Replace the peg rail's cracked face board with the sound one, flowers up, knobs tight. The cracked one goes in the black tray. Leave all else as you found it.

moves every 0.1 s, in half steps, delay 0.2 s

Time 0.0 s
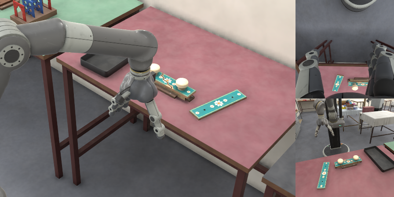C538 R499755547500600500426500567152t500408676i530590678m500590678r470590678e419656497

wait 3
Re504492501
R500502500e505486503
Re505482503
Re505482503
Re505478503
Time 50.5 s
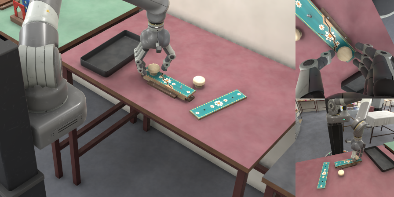C538 R513776650500600500400500491059t500458676i530539678m500540678r470539678e428665622

Rt500512500i500488500m500488500r500488500
R500500500500498500500t500504499i500501500m500498499r500500499
Rt500513496i500499499m500493498r500498498
R500502500500496500500t500521492i500496497m500488496r500495497
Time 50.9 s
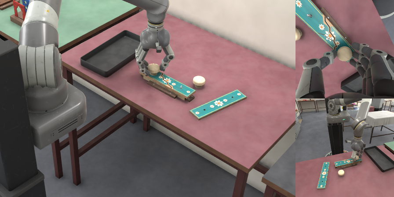C538 R513776650500600500400500491044t500465677i530527678m500532679r470526678e428665622

R502500500500494500500t500523491i500492497m500486496r500492497
R502500502500490500500t500524492i500491498m500482495r500491498
R502500502500482500500t500521493m500479495
R500500502500462500500m500476494r500495499
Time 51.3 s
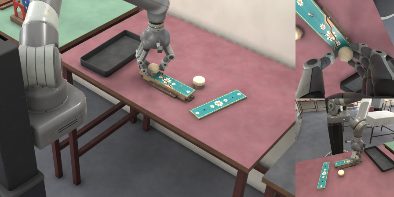C538 R513776650500600500401500488042t500470675i530523676m500535679r470521676e428665622

R499500504500442500500i500497499m500475493
R499500506500416500500
R499500506502396500500
R497500505502388500500
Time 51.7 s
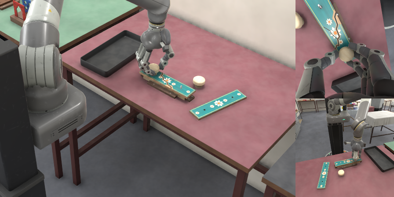C538 R514776650500600499408499461042t500471675i530519675m500536679r470517675e431662621

R495500503500386498500
R495500503500386498500
R496500501502386500500
R496500499502388502500e535466477
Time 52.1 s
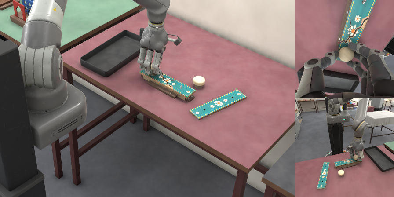C538 R513776651500600499467499406042t500471675i530518675m500536678r470517675e438653617

R496500499502388502500t500520494m500474494
R496500497500388500500
R496500497502388502500
R497500495502388502500
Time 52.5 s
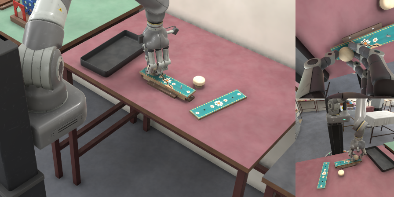C538 R512776651500600499551499414042t500471675i530518675m500536678r470517675e445646612

R497500495502388502500
R499500496500388502500
R499500496500388502500
R501500496499388504500
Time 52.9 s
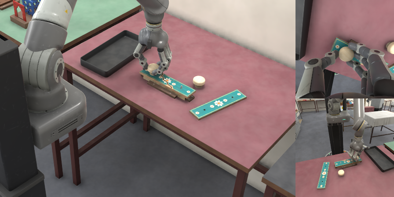C538 R512776650501600500599499484042t500472675i530518675m500536679r470517675e454640606

R501500496499388504500
R503500496500388502500
R503500496500388502500
R502502498500388502500
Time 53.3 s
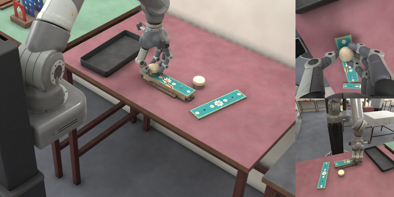C538 R512776649501600500576499565042t500472675i530518675m500537679r470517675e464636600

R502502498500388502500
R502500500498388502500
R502502502498388502500e532506482
R504502503500388500500
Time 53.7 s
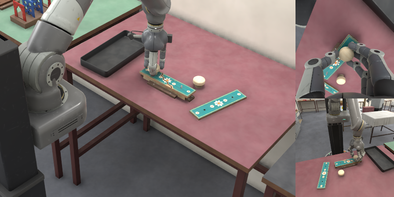C538 R513776649500600501499499600042t500472675i530518675m500537679r470517675e473635593

R502502502500388500500
R501502504498388500500
R501502504498390500500
R499502504500390500500
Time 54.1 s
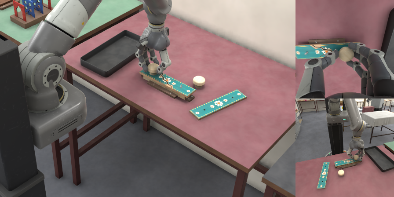C538 R514776649500600501423500564042t500472675i530518675m500536679r470517675e481636588

R499502504500388500500
R497502504500390500500
R497502505500394500500
R497502505500410500500
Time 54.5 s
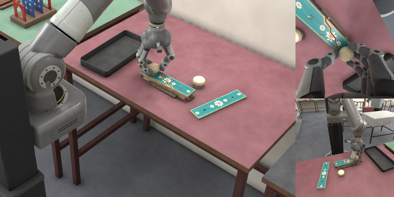C538 R514776650500600500402500482042t500471675i530518675m500536679r470517675e489639583

R497502504500432500500i500498500m500473493r500496499
R497502504500460500500
R498502502
hold
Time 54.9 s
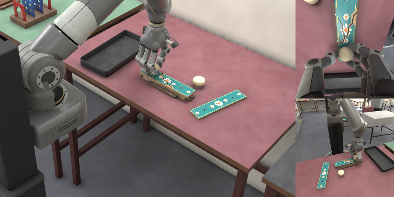C538 R514776651500600500435499424042t500472675i530518675m500536679r470517675e494642580

hold
R498502500t500511497i500499500m500485497r500498500
R496502499t500501500i500499500m500498500r500499500
Rt500499500i500501500m500501500r500501500
R496502497500504500500t500498500i500503500m500503500r500503500
R495502497500506500500t500497500i500505500m500504500r500505500
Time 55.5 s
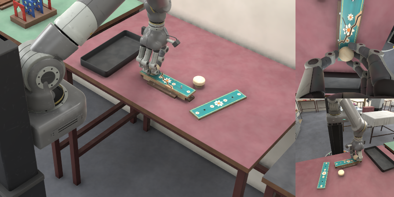C538 R514776651500600500440499420043t500471676i530518675m500537679r470517676e494642579

R495502497500508500500t500494500i500513501m500506500r500513501
R497502495500514500500t500490500i500518502r500516502
R499500496500522500500t500490499i500514502m500501499r500514502
R500500498500542500500m500497499r500509501
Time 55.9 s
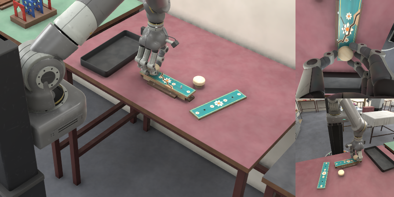C538 R513776651500600500438500422051t500466676i530523676m500541679r470522676e494641580

R502500498500562500500t500499500i500503501m500495500
R500500500500584500500r500503500e471488521
R500500500500600498500m500498500
R500498502500606498500i500501500
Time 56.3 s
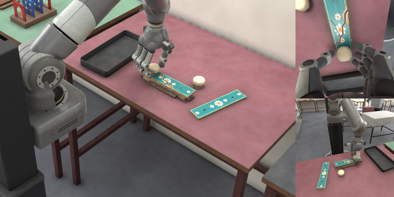C538 R513776650500600500416500445060t500457675i530537678m500540678r470536678e492640581

R500500502500610500500t500501500
R500500500500612500500
R500498500500612500500
R500498500500612500500
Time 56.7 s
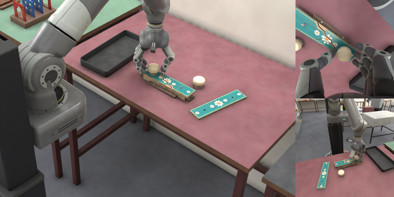C538 R513776650500600500403500523056t500459676i530538678m500538678r470538678e484637586

R502500500500612500500
R502500500500610500500
R500500500500610500500
R500500500500612500500
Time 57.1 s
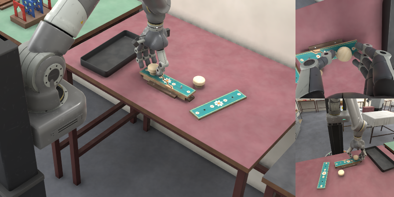C538 R513776650500600500455500589056t500459676i530538678m500538678r470538678e477636591

R500500498500612500500
R500500498500612500500
R500500498500610500500
R500500500500610500500
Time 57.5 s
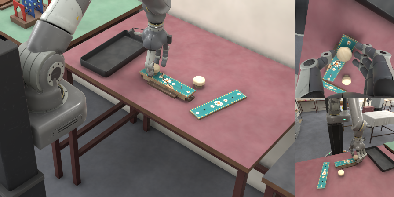C538 R513776650500600500539500592056t500459676i530538678m500538678r470538678e469636597

R500500500500612500500e455512531
R500500500500610500500
R498500500500610500500
R500500498498610500500
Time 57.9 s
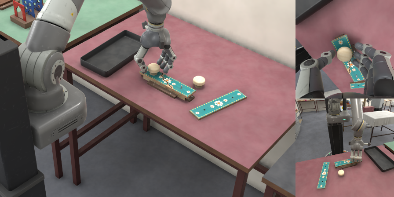C538 R513776650500600500596500530056t500459676i530538678m500538678r470538678e461638603

R500500498498610500500
R498500500500612498500
R498500500500612498500
R500500500500612500500
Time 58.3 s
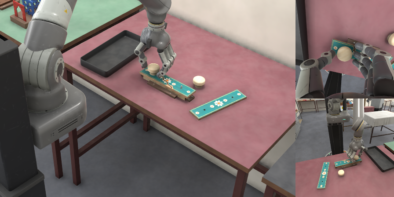C538 R513776650500600500579500438056t500459676i530538678m500538678r470538678e449643610

R500500500500610500500
R500500500500610500500
R498500500500612500500
R498500500500612500500
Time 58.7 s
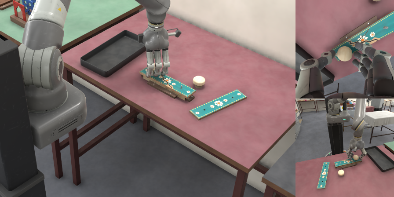C538 R513776650500600500514500401056t500459676i530538678m500538678r470538678e443648614

R500500500498610500500
R500500500498610500500
R500502502500610498500
R500502500500592498500
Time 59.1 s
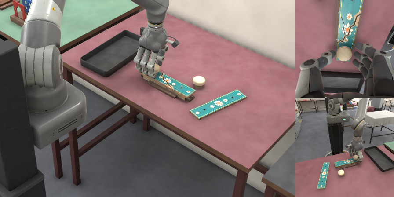C538 R513776650500600500434500425056t500459676i530538678m500538678r470538678e434656619

R500500500500570500500
R500500500500540500500
R502500498500512500500
hold
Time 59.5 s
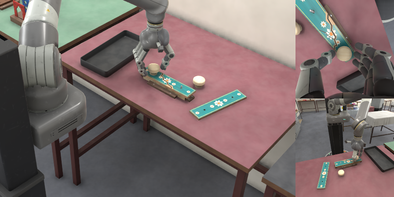C538 R512776650500600500401500487056t500459676i530538678m500538678r470538678e428664622

R500500500
Rt500503500i500497500m500496500r500497501
Rt500505500i500495500m500495500r500491501
Rt500505500i500495500m500495500r500495500
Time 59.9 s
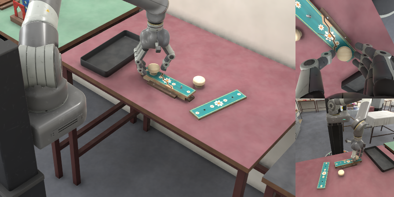C538 R513776650500600500400500492056t500459676i530538678m500538678r470538678e428665622

R500500500500498500500t500505500i500495500m500495500r500494500
R500500500500496500500t500501500i500495500m500495500r500496500
R502500500500492500500t500502500i500499500m500499500r500499500
R502500500500486500500t500510498i500497499m500496499r500496499
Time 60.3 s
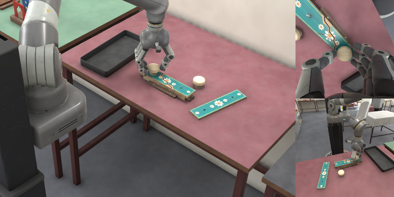C538 R513776650500600500400500491046t500464676i530533678m500533678r470531678e428665622

R502500498500468500500t500519494i500493497m500491497r500492497
R502500498500446500500t500523492i500490497m500487496r500489496
R500498500500420500500t500519494i500493498r500493498
R500500502500398500500t500515496i500495500m500481496r500495500
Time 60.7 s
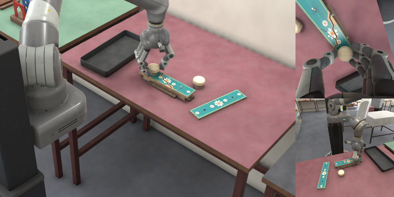C538 R513776650500600500404500472042t500469675i530527676m500534678r470525677e429663622

R498500500500388500500t500512497m500482496r500498500e530462484
R498498498500386500500t500510498i500499500m500484497r500500501
R498500498500386500500t500508499i500501501m500486498r500502501
R500500498500388500500t500506499i500502501m500487498r500503501
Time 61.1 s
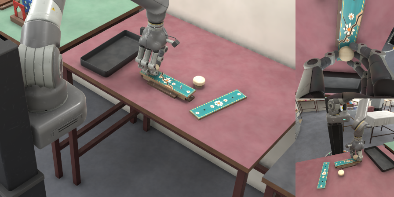C538 R513776651500600500452500412042t500471674i530522676m500536679r470519675e435655619

R500500500500388500500t500504499i500503501m500488498r500504501
R500500500500388502500t500503499i500504501m500490498r500504501
R498500498500388502500t500502500i500504501m500491499r500504501
R498500500502386500500t500502500m500492499
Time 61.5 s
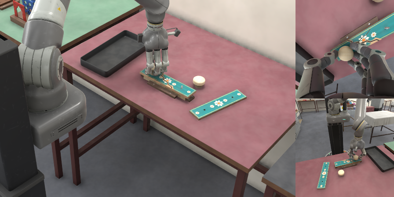C538 R512776651500600500536499407043t500469676i530524677m500535679r470522677e443647614

R498500500502388500500t500503499m500490498
R498500500500388502500
R500500500500388502500
R500500500500386502500t500504499m500490498
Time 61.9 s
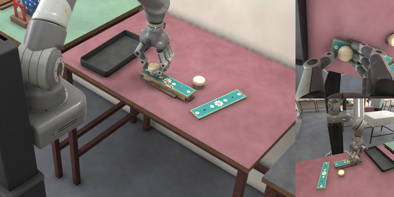C538 R512776650501600500595499468044t500468676i530527678m500534679r470525677e452641608

R498500500500388502500t500506499i500499500m500489498r500499500
R498500500502388502500
R498500500502388502500
R498500500500388502500m500491498
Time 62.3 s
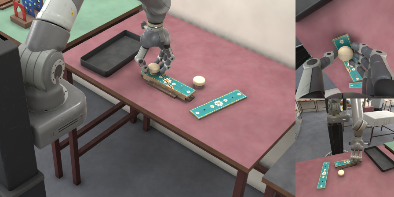C538 R513776650500600500585500553043t500468676i530527678m500534679r470525677e462637602

R498500502500388500500t500505499
R500500500500388500500t500504499i500501500r500501500e531500478
R500500500500388502500t500503499m500492499
R500500500500388502500
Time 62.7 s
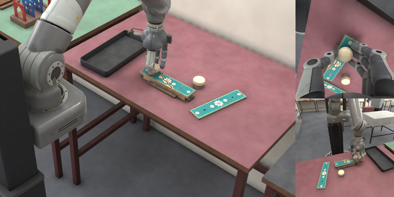C538 R513776650500600500514500599043t500468676i530526677m500534679r470524677e471636595

R502500500500388500500m500491498
R502500500500388500500t500506499
R500500502500386500500t500507499i500499500m500491498r500499500
R502500500500388500500t500508498
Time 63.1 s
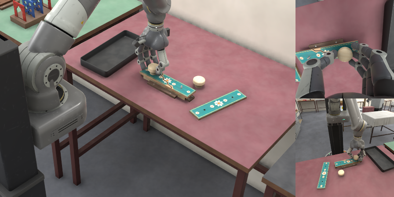C538 R513776650500600500433500574043t500467676i530527678m500533679r470525677e478636590

R500500500500388502500
R497500504500388502500t500507498m500492498
R497500504500390500500
R497500504500392500500t500505499i500501500m500493498r500501500
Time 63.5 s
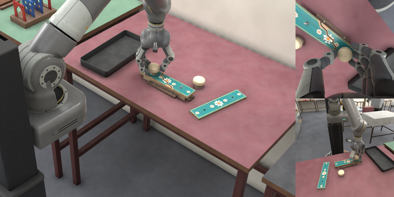C538 R513776650500600500400500496043t500467676i530526678m500533679r470524677e486638585

R495500503500408500500m500492498
R496500501502428502500
R496500501500456502500
Rt500506499r500499500
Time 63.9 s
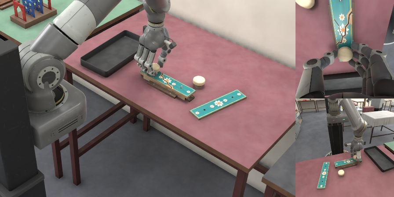C538 R513776650501600500430500429043t500467676i530527678m500533679r470525677e492640580

Rt500507498i500499500m500491498
hold
Rt500506499m500492499
R496500499t500502500m500497500
R496500499500504500500t500499500i500501500m500501500r500501500
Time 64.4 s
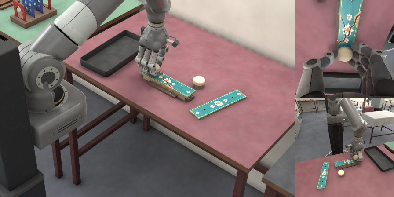C538 R513776650500600500440500420043t500467676i530526678m500533679r470524677e494641579

R496502497500512500500t500498500i500503500m500502500r500503500
R495502497500522500500t500497500i500505500m500503500r500504500
R496500497500540500500t500496500i500506500m500504500r500505500e485490511
R500500498500558500500t500493499i500509500m500505499r500511500
R502500500500580500500t500494499m500502499
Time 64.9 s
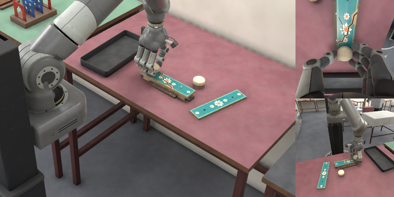C538 R512776650500600500433500426047t500464676i530528678m500535679r470526677e493641580

R502500500500598500500
R500498500500606500500t500499500r500503501
R500498500500610500500t500501500
R500500500500612500500t500502500
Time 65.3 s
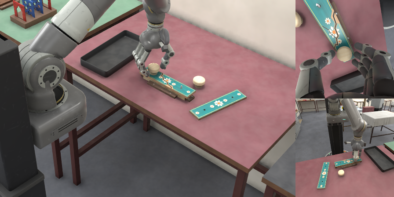C538 R513776650500600500403500476057t500458676i530537678m500538678r470536677e488638583

R500500500500612500500
R500500500498610500500
R500498500498610500500
R500500500500612498500e457496528
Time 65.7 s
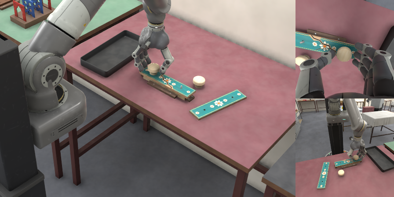C538 R513776650499600500419499558056t500459676i530537678m500538678r470538678e482637588

R500500500500612498500
R500500500500610500500
R502498500500610500500
R502500498500612500500
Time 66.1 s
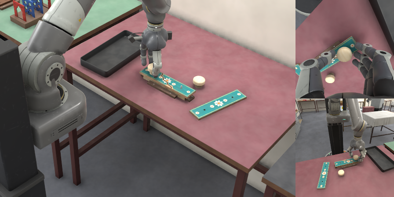C538 R513776650500600500502500600056t500459676i530537678m500538678r470538678e472636595

R500500500500612500500
R498500498500610500500
R500500498500610500500
R500500498500612500500
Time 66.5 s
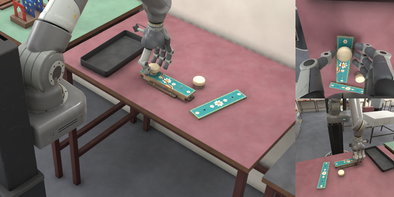C538 R513776650500600500571500571056t500459676i530537678m500538678r470538678e466637599

R500500500498612500500
R500500500498610500500
R498500500500610498500e453520529
R498500498500612498500
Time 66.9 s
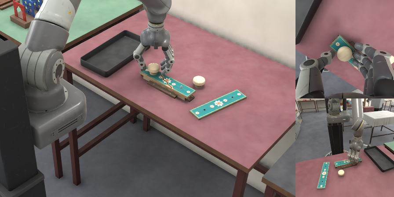C538 R513776650500600500600500492056t500459676i530537678m500538678r470538678e457639605

R498500500500612500500
R500500500500610500500
R500500500500610500500
R500500500498610500500
